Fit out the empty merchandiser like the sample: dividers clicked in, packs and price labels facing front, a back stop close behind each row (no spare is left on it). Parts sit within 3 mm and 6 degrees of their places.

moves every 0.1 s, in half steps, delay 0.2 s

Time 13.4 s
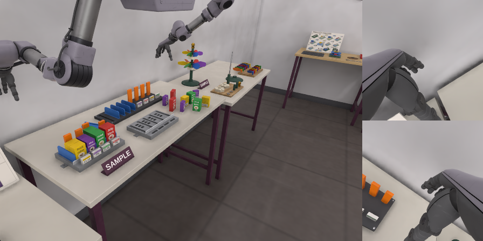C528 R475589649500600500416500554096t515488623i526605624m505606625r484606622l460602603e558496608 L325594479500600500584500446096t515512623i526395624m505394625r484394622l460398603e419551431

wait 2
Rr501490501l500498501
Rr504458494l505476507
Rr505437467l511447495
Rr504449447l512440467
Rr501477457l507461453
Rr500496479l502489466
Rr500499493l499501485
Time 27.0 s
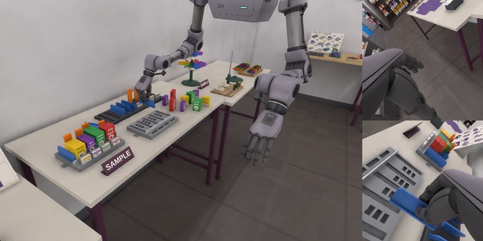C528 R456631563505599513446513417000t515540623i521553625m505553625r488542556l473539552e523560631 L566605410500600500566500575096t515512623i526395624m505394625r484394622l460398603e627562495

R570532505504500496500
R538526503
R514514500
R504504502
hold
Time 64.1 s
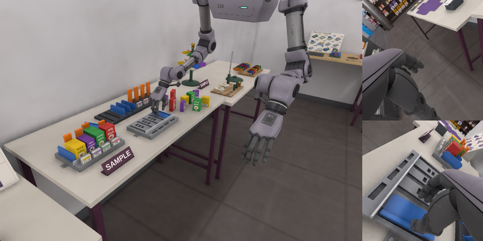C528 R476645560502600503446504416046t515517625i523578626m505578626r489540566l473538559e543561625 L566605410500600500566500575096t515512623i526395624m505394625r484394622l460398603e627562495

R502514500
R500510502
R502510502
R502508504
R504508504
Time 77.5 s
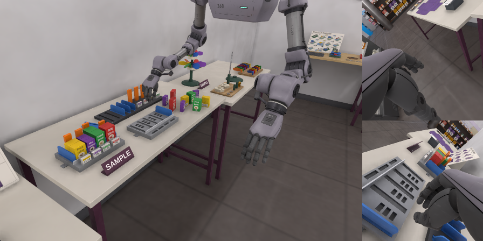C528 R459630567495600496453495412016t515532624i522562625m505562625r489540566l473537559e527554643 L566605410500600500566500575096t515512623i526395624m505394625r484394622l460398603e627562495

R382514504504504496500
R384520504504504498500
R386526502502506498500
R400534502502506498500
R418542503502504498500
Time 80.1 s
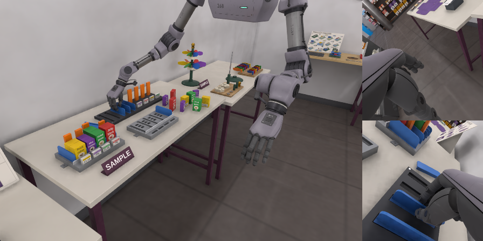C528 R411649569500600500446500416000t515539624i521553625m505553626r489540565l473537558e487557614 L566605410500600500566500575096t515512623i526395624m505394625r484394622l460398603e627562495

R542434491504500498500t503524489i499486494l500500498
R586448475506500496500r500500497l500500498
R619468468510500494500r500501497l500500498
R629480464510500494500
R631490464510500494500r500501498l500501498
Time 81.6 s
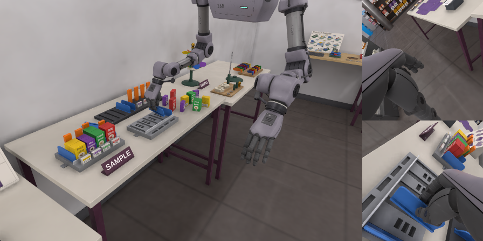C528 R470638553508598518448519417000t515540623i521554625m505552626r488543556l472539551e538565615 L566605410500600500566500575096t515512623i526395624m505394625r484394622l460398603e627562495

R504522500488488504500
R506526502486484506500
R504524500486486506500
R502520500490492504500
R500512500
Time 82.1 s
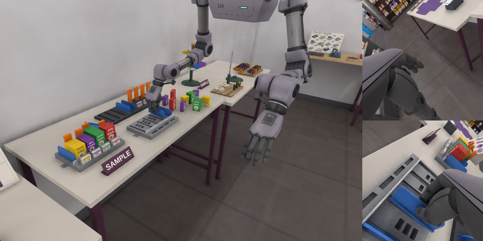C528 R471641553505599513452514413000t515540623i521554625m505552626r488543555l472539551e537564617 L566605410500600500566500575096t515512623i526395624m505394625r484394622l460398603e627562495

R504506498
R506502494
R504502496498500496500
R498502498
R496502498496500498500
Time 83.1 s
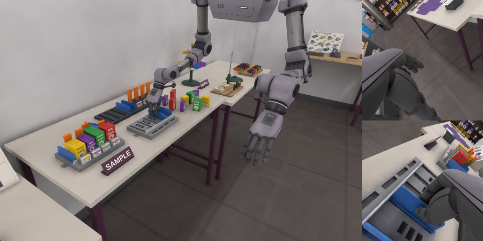C528 R471645552503600503457504410000t515540623i521554625m505552626r488543555l472539551e537564620 L566605410500600500566500575096t515512623i526395624m505394625r484394622l460398603e627562495

R502504506494500504500t502523489i499485493l500501500
hold
hold
R500500500500500500500
Rt503528486i499482492m500483490
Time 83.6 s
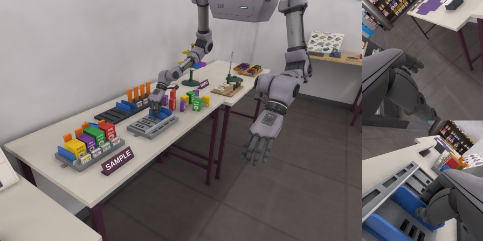C528 R472647554494599490457489410000t515540623i521554625m505552626r488543555l472540551e538562625 L566605410500600500566500575096t515512623i526395624m505394625r484394622l460398603e627562495

R502502502498500502500t506542473i498475486m500476483r500500501
R502504502496500504500t507543471i498474485m500475482
R506508506t507544471i498473485
R508514508
R512522512
R518530516
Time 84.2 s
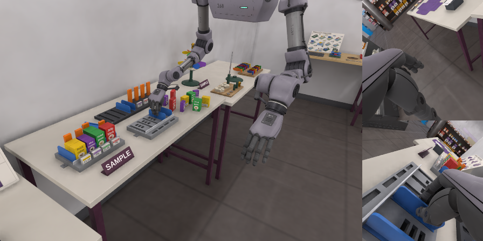C528 R472647554493599488457486411000t515541623i521554625m505552625r488543556l472540551e539561626 L566605410500600500566500575096t515512623i526395624m505394625r484394622l460398603e627562495

R518530516t509544470i498474486m500475483r500500499
R516526514
R508514506
R500500500
R498500498
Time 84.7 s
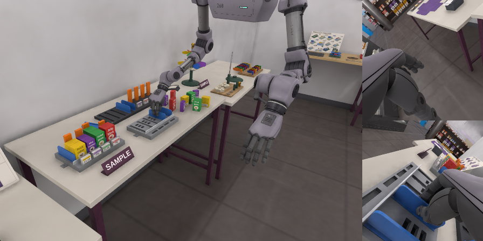C528 R472647554491599486457484411000t515543622i521555625m505554626r488543556l472540551e539561626 L565605410500600500566500575096t515512623i526395624m505394625r484394622l460398603e627562495

R500500500
R500500500
hold
Rt507541473i498474487m500475484
R500498500t506535479i498478489m500479487
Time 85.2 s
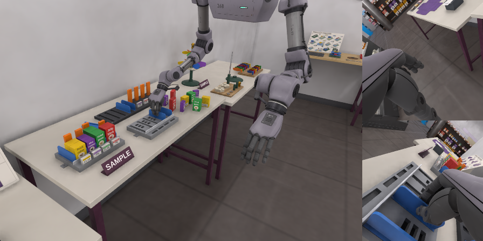C528 R472647554493599488457486411000t515542623i521555625m505553626r488543555l472540551e539561626 L566605410500600500566500575096t515512623i526395624m505394625r484394622l460398603e627562495

R500494500t504529485i499482492m500482490r500501499l500500499
Rt503522490i499486494m500486492l500501499
Rt502514494i499490496m500490494
Rt502512496i499492497m500491496
R500496500t501510496i499493497m500492496r500500501l500499501
Rt501507497i500495498m500494497
Rt500503499i500498500m500498499r500499500l500500501
Rt500501500i500501500m500500499r500500499l500501499
Rt500500499m500501500
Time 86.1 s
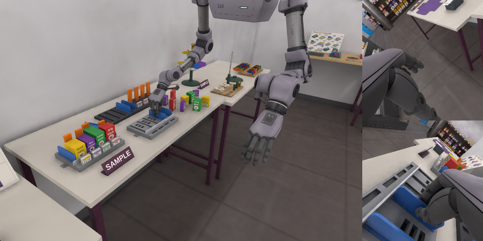C528 R472647554493599488457486411000t515540623i521555626m505553626r488544555l472540551e539561626 L566605410500600500566500575096t515512623i526395624m505394625r484394622l460398603e627562495

Rt500500499
Rt500499500i500501500m500501500
Rt500497500i500503500m500503499r500500501l500500501
Rt500493501i501506500m500508499r500498504l500498503
Rr500499505l501497505
Ri500503500m500504500r500499505l500499504
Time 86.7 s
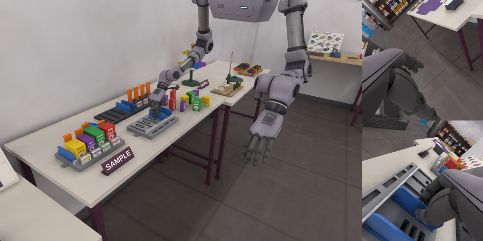C528 R472646554493599488457486411004t515538623i521558626m505556626r488544555l472541550e539561626 L566605410500600500566500575096t515512623i526395624m505394625r484394622l460398603e627562495

Rr500499505l500499505
Rr500499505l500499505
R500494500r500499504
R500468500r500499503
R494444504r500499502
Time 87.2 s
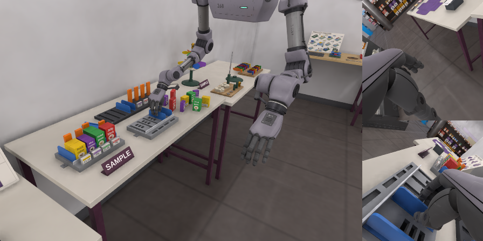C528 R472646554493599488457486411016t515532624i522563626m505562626r488541562l473539556e539561626 L566605410500600500566500575096t515512623i526395624m505394625r484394622l460398603e627562495

R460444517502502498500l500500501
R423456533504506496500
R395472542506506496500
R389488546508506496500
R383500548508508496500
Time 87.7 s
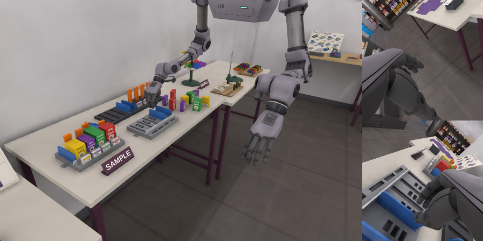C528 R464635557494599490455488411016t515532624i522563626m505562626r489540566l473538559e533559634 L566605410500600500566500575096t515512623i526395624m505394625r484394622l460398603e627562495

R383506548506508496500
R387512548506508496500
R389516548508508496500
R397528544508506496500
R417538535506504498500
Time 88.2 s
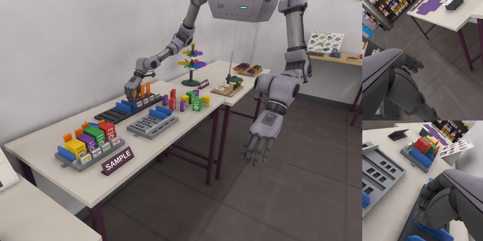C528 R435635570498600496449495414016t515532624i522563626m505562626r489540566l473538560e505554638 L566605410500600500566500575096t515512623i526395624m505394625r484394622l460398603e627562495

R456542519
R484542508502502500500
R500538500
R502532498
R500518500
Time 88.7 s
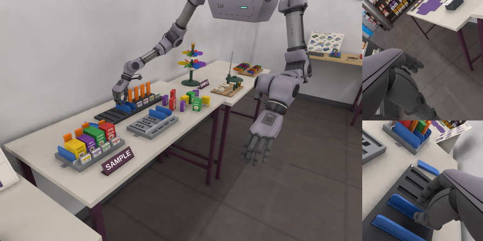C528 R417644578500600500446500416016t515532624i522563626m505562626r489540566l473538560e492554628 L566605410500600500566500575096t515512623i526395624m505394625r484394622l460398603e627562495

R502506500500500500500
R500500500
hold
R500500500t500501500i500497499m500498499
Rt500504500i499493499m500494499
Rm500495500
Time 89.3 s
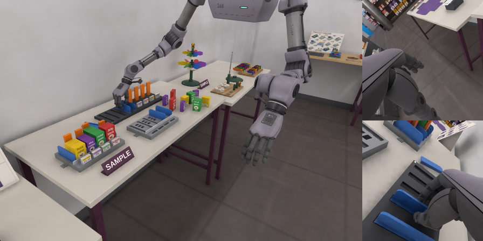C528 R417649578500600500446500416016t515532624i522563626m505562626r489540566l473538560e491556625 L566605410500600500566500575096t515512623i526395624m505394625r484394622l460398603e627562495

Rt500504500m500496500
Rt500504500i500496500m500496500
Rt500504500i500496500m500495500
Rt500504500i500496500m500495500
Rt500504499i500499499m500499499
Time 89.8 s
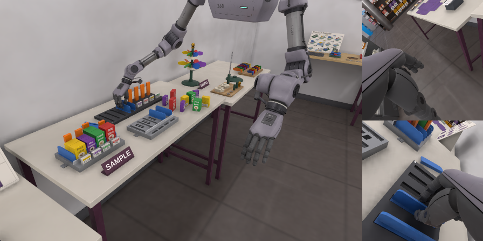C528 R417649578500600500446500416005t515536624i521556625m505556625r489540566l473538560e491556625 L566605410500600500566500575096t515512623i526395624m505394625r484394622l460398603e627562495

Rt502515494i500494497m500495496r500500498l500500498
Rt503524489i499489495m500490494r500500497
R500496500t503526487i499487494m500488493l500500497
R498476500t503524488i499486494m500487493r500500497
R504456496t504524489r500500497l500500498
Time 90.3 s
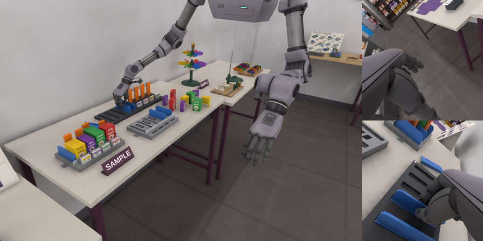C528 R417649578500600500446500416000t515540624i521554625m505554625r489540564l473538558e491556625 L566605410500600500566500575096t515512623i526395624m505394625r484394622l460398603e627562495

R534450475502498500500l500500498
R569456447502494498500r500500497l500500498
R593470426504492498500
R599482420504492498500r500501497l500501498
R601494418504492498500
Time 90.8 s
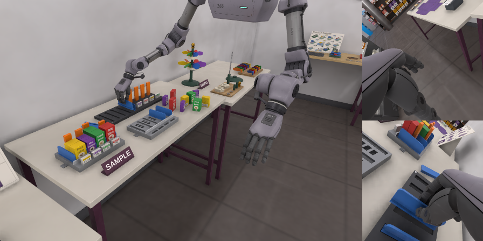C528 R424639573500600501448501415000t515540623i521554625m505553624r489540560l473538555e498555632 L566605410500600500566500575096t515512623i526395624m505394625r484394622l460398603e627562495

R601500418504492498500
R599508420504492498500m500488494r500501499l500501498
R597514422504492496500
R579522437504494498500
R553528457504496498500
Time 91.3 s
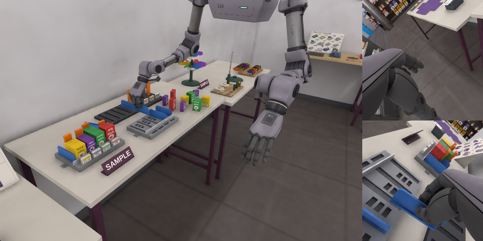C528 R451637552501600506454506411000t515540623i521554625m505553624r488541557l473539553e520564620 L566605410500600500566500575096t515512623i526395624m505394625r484394622l460398603e627562495

R524520480
hold
R500500500
hold
R500500500
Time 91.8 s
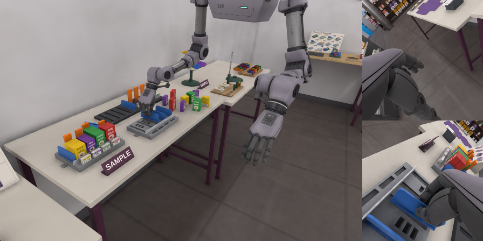C528 R463642542503600508457509410000t515540623i521554625m505553625r488542556l472540551e530567608 L566605410500600500566500575096t515512623i526395624m505394625r484394622l460398603e627562495

R504506498502508498500
R506512496506514498500
R506514494506512498500
R502510498
R502506498
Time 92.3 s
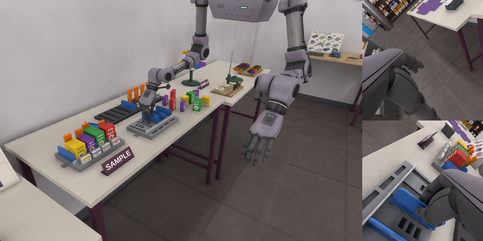C528 R464644541504599510451511413000t515540623i521554625m505553625r488542556l472540551e531567606 L566605410500600500566500575096t515512623i526395624m505394625r484394622l460398603e627562495

R506504496
R504502496498500498500
R498502500496500496500
R496502500496500498500
R498500498494500502500
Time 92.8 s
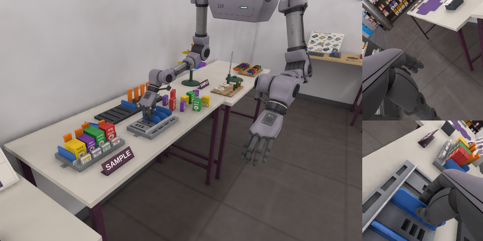C528 R465645541506599510451512414000t515540623i521554625m505553625r488542556l472540551e532568605 L566605410500600500566500575096t515512623i526395624m505394625r484394622l460398603e627562495

R502502502486500508500
R506504510478500514500
R506506514480500514500
R504506510486500510500
R502504504492500504500
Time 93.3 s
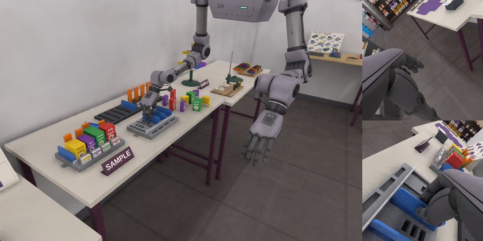C528 R465646541500600498450498413000t515540623i521554625m505553625r488542556l472540551e533567609 L566605410500600500566500575096t515512623i526395624m505394625r484394622l460398603e627562495

hold
hold
hold
R502502502498500502500t506535480i498479489m500482488r500501500
R502502504496500504500t507542472i498474486m500477485
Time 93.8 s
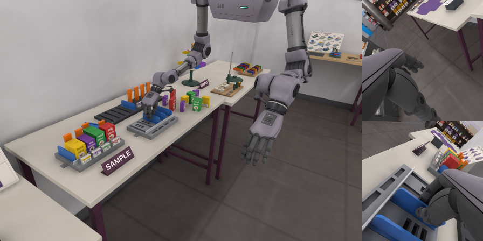C528 R465646542497600493451493413000t515540623i521554625m505553625r488542556l472540551e534566612 L566605410500600500566500575096t515512623i526395624m505394625r484394622l460398603e627562495

R506508506t508543471i498474485m500477484
R508516508t508543471i498473485
R514524512r500500499l500501499
R518530518
R518532518t508543470i498474486m500477485
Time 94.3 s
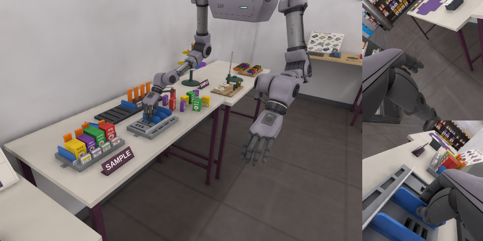C528 R465647542494599490451489414000t515542623i521554625m505553624r488543556l472540551e535566613 L565605410500600500566500575096t515512623i526395624m505394625r484394622l460398603e627562495

R518528516
R510514508
R500500502
R498498500
hold
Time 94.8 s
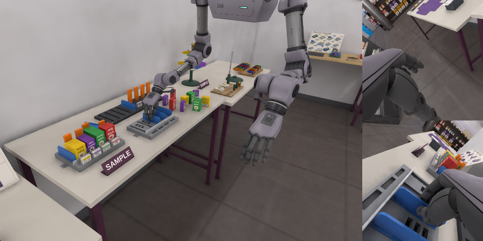C528 R465647542494599490451489414000t514542622i521555625m505554625r488543555l472541550e536566613 L565605410500600500566500575096t515512623i526395624m505394625r484394622l460398603e627562495

hold
R500496500t508541473i498475487m500478486
R500494500t507535479i498479490m500481489
Rt505529485i499483492m500484491r500501499
R500494500t504522491i499487495m500488494l500500499
Rt502514495i499491497m500492496
Rt502512496i499492497m500493497
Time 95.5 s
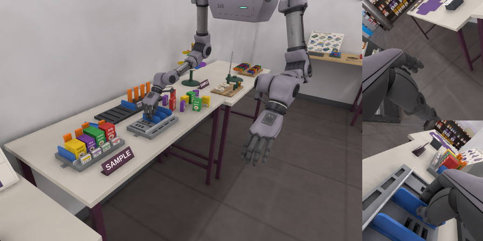C528 R465647542495600491451490414000t514542623i521555625m505554625r488543555l472541550e535566613 L566605410500600500566500575096t515512623i526395624m505394625r484394622l460398603e627562495

Rt501508497i500494498m500495498l500500501
Rt500503499i500498499m500498499
Rt500501500i500500499m500500499l500500501
Rt500500499i500501500l500500499
Rm500500499l500500499
Rt500499499i500501500m500501500
Rt500497500i500502500m500503500r500500501l500500501
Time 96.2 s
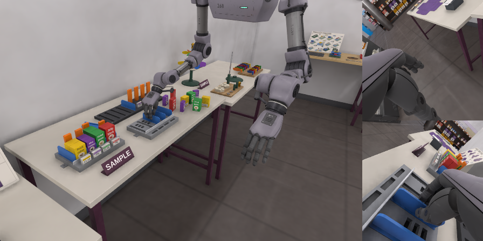C528 R465646542495600492451490414002t515539624i521557626m505556625r488544555l472541550e535566613 L566605410500600500566500575096t515512623i526395624m505394625r484394622l460398603e627562495

Rt500492501i501506500m500507500r500498504l500499503
Rt500493501m500505500r500499505l501497505
Ri500503500r500499505l501498506
R500496500r500499505l500498505
R500470500r500499505l500500504
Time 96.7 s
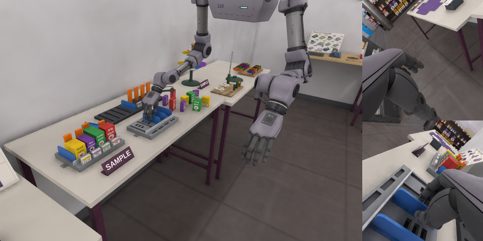C528 R465646542495600491451490414011t515534624i522561626m505561625r488542557l472540552e535566613 L566605410500600500566500575096t515512623i526395624m505394625r484394622l460398603e627562495

R494444506r500499504l500500503
R469440533500500498500r500499503
R441454563502502498500r500499502
R421472585504502498500
R416490589506502496500
